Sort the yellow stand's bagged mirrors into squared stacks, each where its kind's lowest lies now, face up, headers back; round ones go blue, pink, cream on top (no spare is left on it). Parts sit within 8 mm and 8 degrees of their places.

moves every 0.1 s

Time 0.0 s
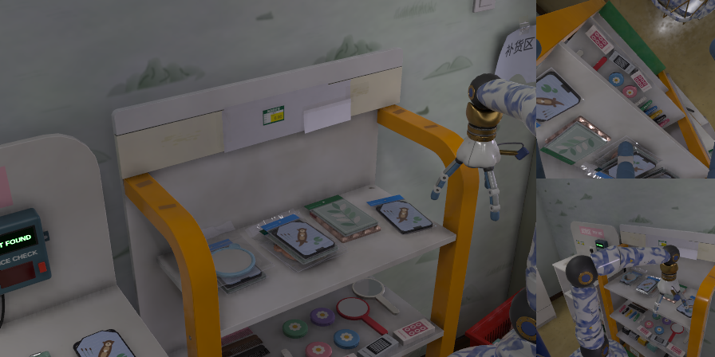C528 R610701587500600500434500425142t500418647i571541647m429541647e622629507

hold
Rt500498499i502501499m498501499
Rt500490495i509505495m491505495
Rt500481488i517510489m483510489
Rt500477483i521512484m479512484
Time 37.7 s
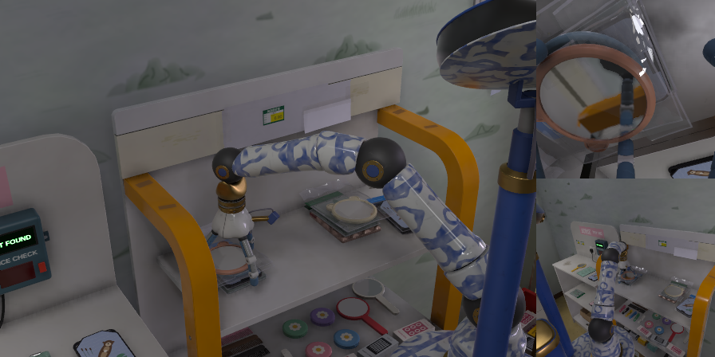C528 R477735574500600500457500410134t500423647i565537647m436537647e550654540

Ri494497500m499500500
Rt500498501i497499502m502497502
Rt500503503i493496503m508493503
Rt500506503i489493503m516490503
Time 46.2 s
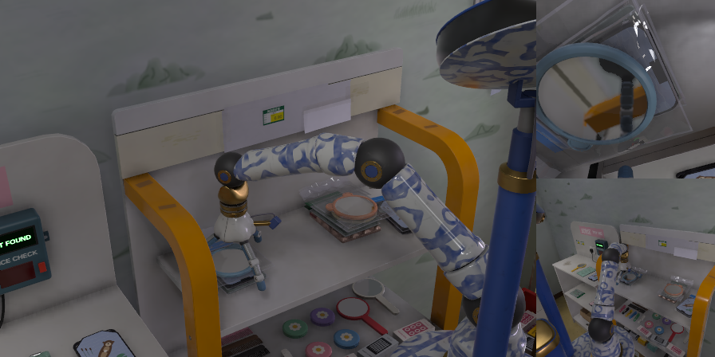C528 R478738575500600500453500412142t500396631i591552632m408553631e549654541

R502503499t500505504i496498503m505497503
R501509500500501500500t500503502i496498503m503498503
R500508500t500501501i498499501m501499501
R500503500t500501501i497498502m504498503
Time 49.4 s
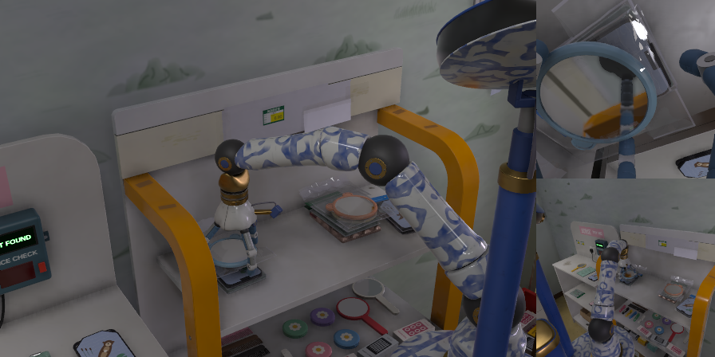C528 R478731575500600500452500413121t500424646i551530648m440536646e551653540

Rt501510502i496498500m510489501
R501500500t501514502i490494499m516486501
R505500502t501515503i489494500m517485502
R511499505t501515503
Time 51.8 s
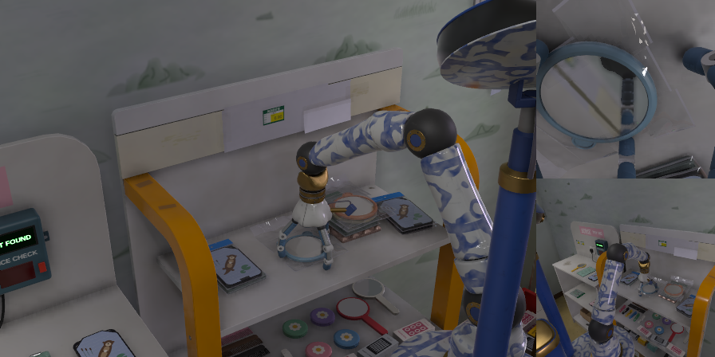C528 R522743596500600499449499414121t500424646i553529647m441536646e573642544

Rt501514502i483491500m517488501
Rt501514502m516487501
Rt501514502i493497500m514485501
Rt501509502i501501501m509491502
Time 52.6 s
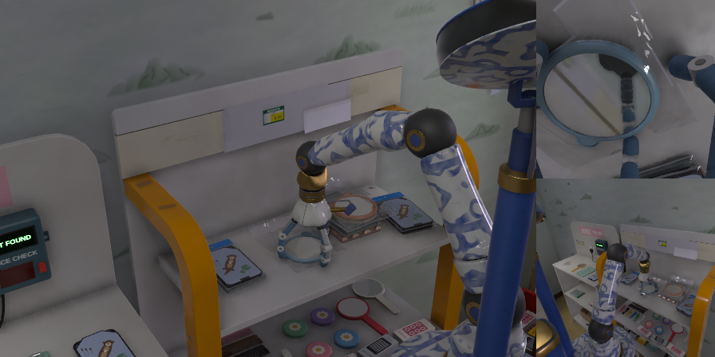C528 R522743597500600499449499414114t500424646i543524647m443540646e573642544

R500483500t500498500i504502500m498500500
R501474500t500496500i507504500m495501500
R503469501t500494500i516510500m490502500
R506469505t500490497i524514500m486504499
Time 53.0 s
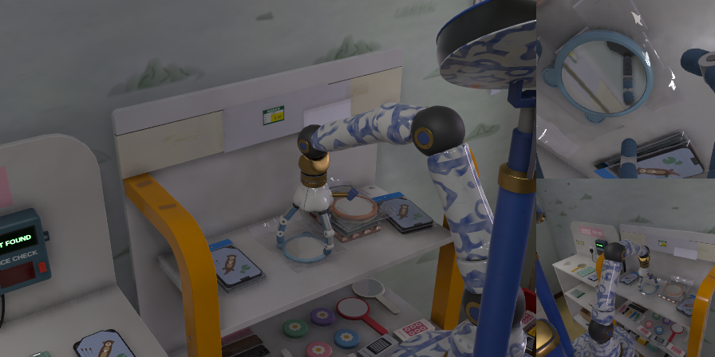C528 R522731597499600500449500414133t500417646i556532648m435542646e576639541

R515476514t500487494i525515496m484505495
R525484522t500487491i519511493m487505493
R532492528500499500500t500493495m493503496
R534497532500498499500t500499498m497501498
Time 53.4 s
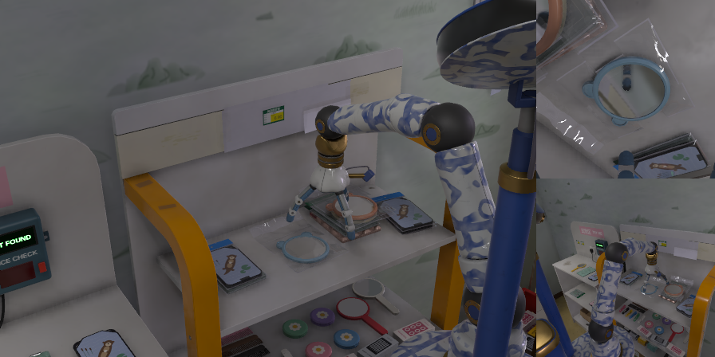C528 R534725607499600500450500413142t500404638i578545642m420547641e580638542

R535500533t500503502
R536501533500499500500
R535500531500499500500t500502502
R531500528
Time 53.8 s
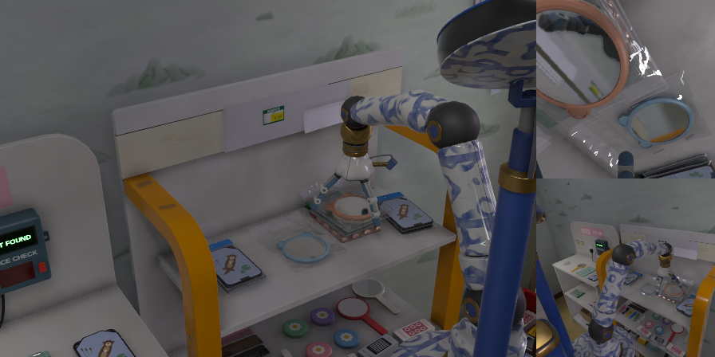C528 R550725620499600500452499412142t500407640i579546641m420546641e584640548

R524505522501499500500e502505510
R515510514501499500500
R507510506
R502509502
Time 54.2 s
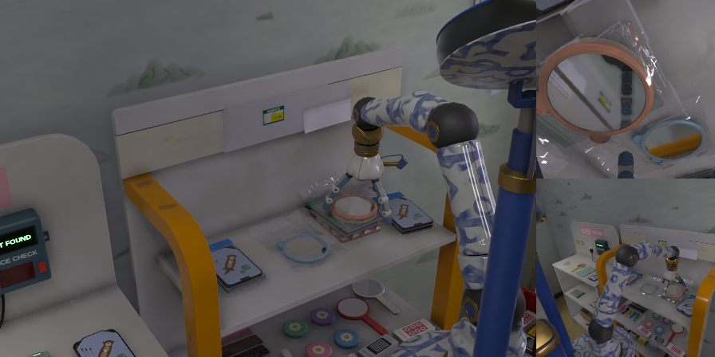C528 R556729625499600500453500412142t500408641i579546641m420546641e585642552

R500506500
hold
hold
hold
R499503499500499500500t500506504i494497504m505497504
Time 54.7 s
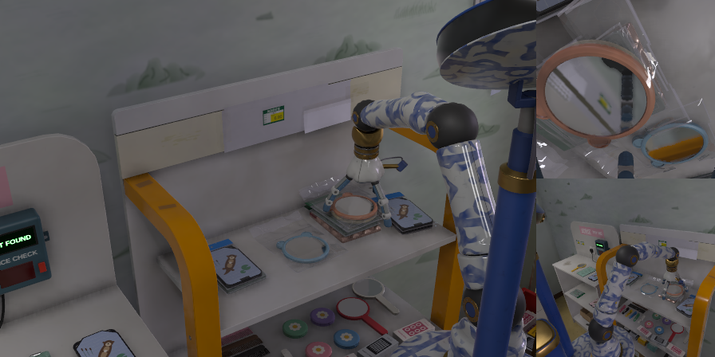C528 R556730625499600501453500412142t500408641i579546641m420546641e585642552

R499506499500498499500t500512506i489494506m510494506
R499505499t500512505i489494505m511493506
R499501499500499500500t500510502i490494502m511494503
R500499500i491495501m509495501
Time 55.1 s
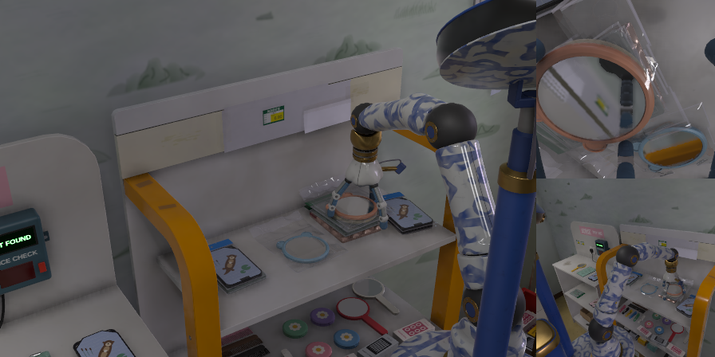C528 R555732625500600500455500411138t500422647i566538647m434539647e584642552

Rt500503500i490494500m510494500
Rt500503500i495497500m509495500
Rt500498500i496498500m498500500
Rt500501501m501498501
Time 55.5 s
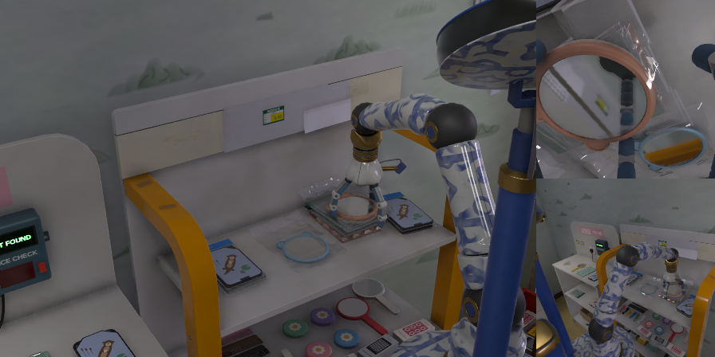C528 R555732625500600500455500411129t500422646i559534647m438537647e585642552

Rt500507502i493496501m508494502
R500499500t500512503i487492502m516490502
R500497500t500513503i486492502m517489502
R500493499t500514503i488493500m516487501
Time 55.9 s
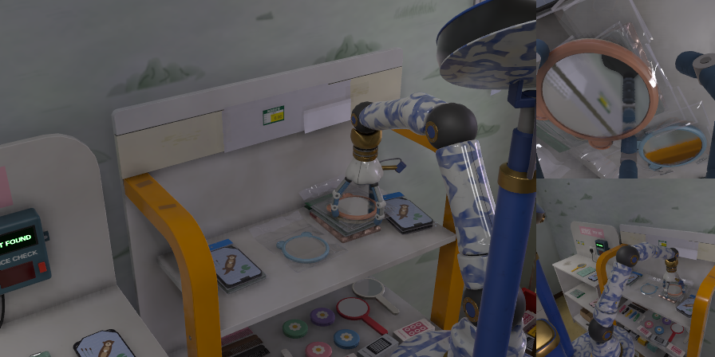C528 R555731625500600500455500411115t500424647i546527649m444538647e585642552

R500489499t500516502i492495499m513484501
R500486500
R501485500t500513502i500500499m509483501
R501490500t500509501i505503500m506485501
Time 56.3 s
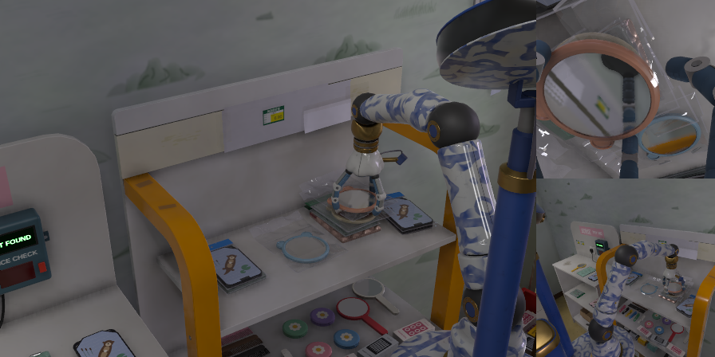C528 R555725625500600500455500411110t500425647i541523647m444538647e585641551

R500496500t501507501i508505500m503487500
Rt501506501i509505500m502490500
Rt501505501i508504500m503492501
R500500499t500504501i506504500m503494501
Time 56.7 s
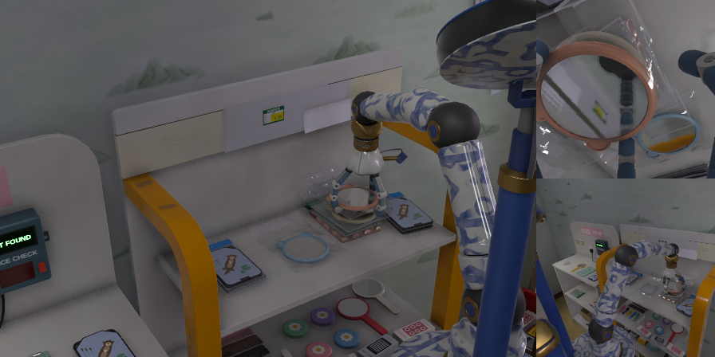C528 R555725625500600500455500411120t500424646i551529648m440536646e585641551

R497500497i505503499m504495501
R491500492500501500500t500507502i498499500m509491502
R479499481t500511502i492495500m514488502
R467500470500502500500t500515503i487493501m518486502
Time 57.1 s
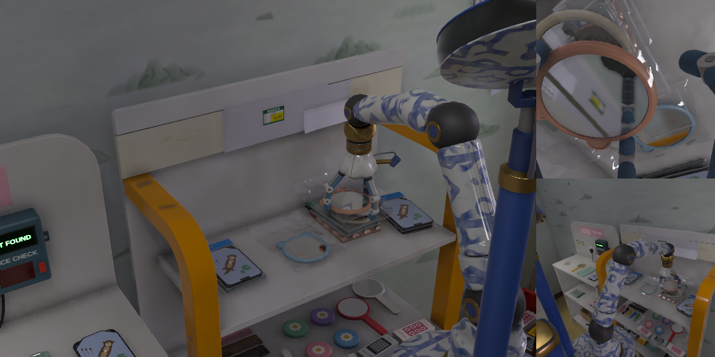C528 R548725619500600500454500411117t500424646i548528648m442536646e584640548

R459502463i490494500
R456505461500502500500m514484501
R456510460499503501500t501511502i501501500m509484501
R459515463t501509501i506504500m505486501
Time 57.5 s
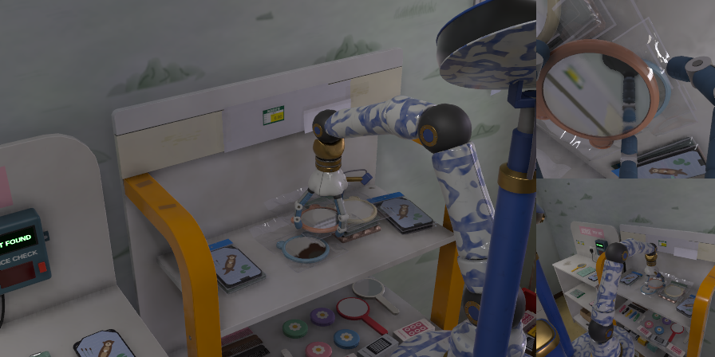C528 R529728603500600500450500413111t500425646i542524648m444537647e579639542

R470518472500501500500t501507501i509505500m503489501
R481520483500501500500t501506502i508505500m502491501
R490520492t501505502i507504500m503493501
R497518498t501504501i505503499m503494500
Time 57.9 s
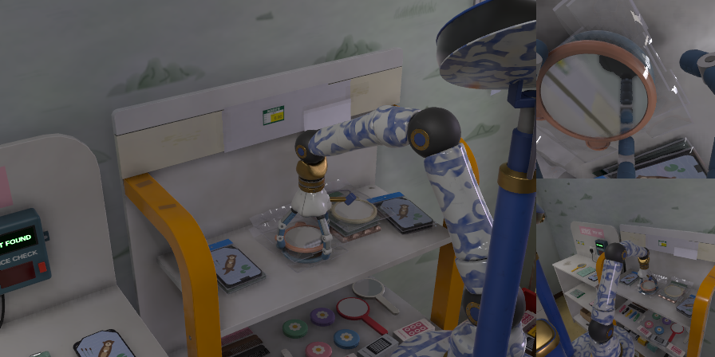C528 R522736596501600500449500414120t500424646i550529648m440536646e574640542

R500514500t501508502i499499500m507492502
R500508500t501512502i492495500m513488502
R501504500t501515503i488493500m517486502
Rm517485501
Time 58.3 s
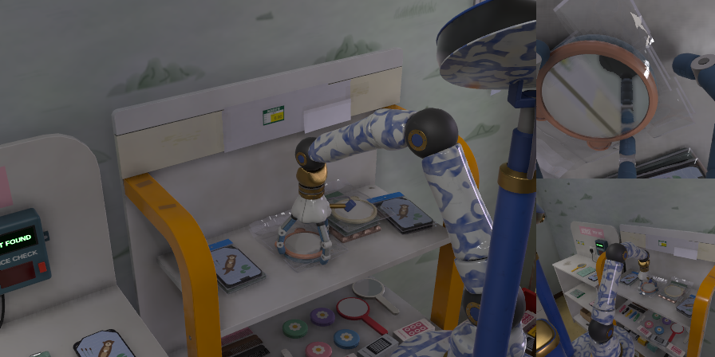C528 R521740596500600500449500414115t500425646i545526648m442536646e573641543

Ri495497500m515485501
R500500500t501510502i503501501m510486502
Rt501507501i504502500m507492501
Rt500503501i501501500m502497501
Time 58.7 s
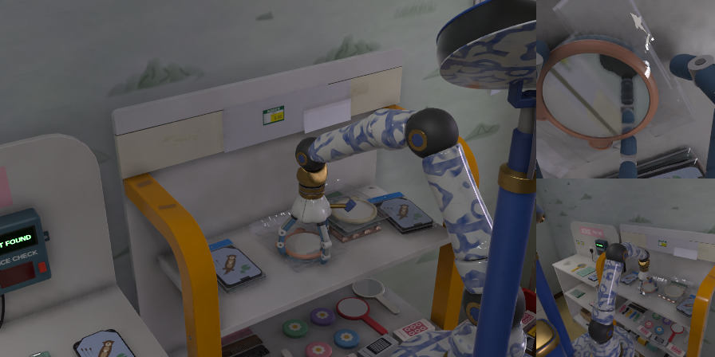C528 R522740596500600500449500414114t500423647i543524647m442538646e573641543

Rt500500501i498499499m499500500
Rt500499500i499500499m499500500
Rt500499500i501500500m499500500
Rt500498500i502501500m498501500
Rt500496500i506504500m495502500
Rt500493499i515509499m490503500
Rt500492497i524514499m487504498
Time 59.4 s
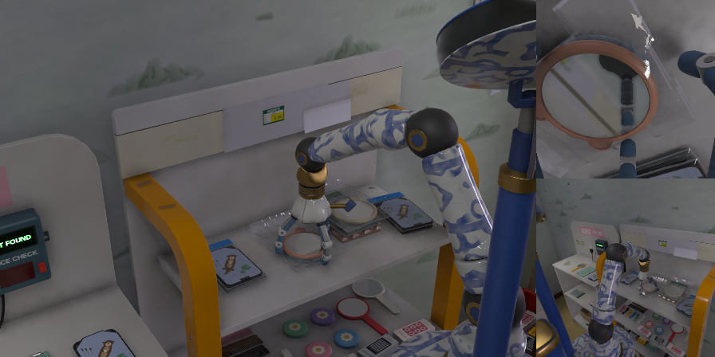C528 R522740596500600500449500414133t500417646i553531647m433541646e573641543

Rt500488494i527515496m485506495
Rt500487491i522513493m487506492
Rt500492494m492504495
Rt500498498m497501498
